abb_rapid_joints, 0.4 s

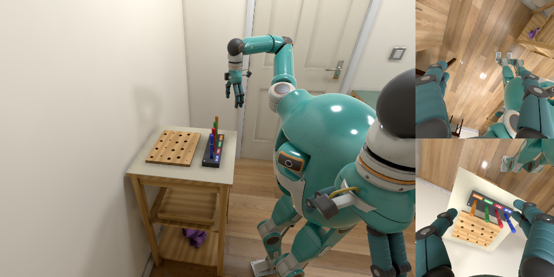R joints 87 142 -52 137 -50 92 107, 202 -399 1106, 0 1 -100, -9 100 1, 100, tips 0 -59 145, 12 58 146, -12 58 147. L joints 28 127 15 106 -47 103 -60, 318 371 1203, 0 0 -100, 0 -100 0, 126, tips 0 75 145, 12 -74 147, -12 -74 147. Torso joints 457. Base. Camera 562 499 1525, -21 -81 -55, -97 26 -1
T_ROB_R: MoveAbsJ [87.0,142.0,-52.3,136.8,-49.9,92.0,107.3], vmax, fine, tool0;
T_ROB_R: g_MoveTo 100.0;
T_ROB_R: Set_thumb [0.0,-59.2,145.3];
T_ROB_R: Set_index [11.5,58.1,146.4];
T_ROB_R: Set_middle [-11.5,57.8,146.6];
T_ROB_L: MoveAbsJ [27.7,126.8,14.6,106.0,-46.5,102.7,-59.9], vmax, fine, tool0;
T_ROB_L: g_MoveTo 126.1;
T_ROB_L: Set_thumb [0.0,75.1,145.4];
T_ROB_L: Set_index [11.5,-74.0,146.6];
T_ROB_L: Set_middle [-11.5,-74.0,146.6];
Set_torso [456.9];
Set_base [0.0,0.0,0.0];

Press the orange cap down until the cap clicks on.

Stop;
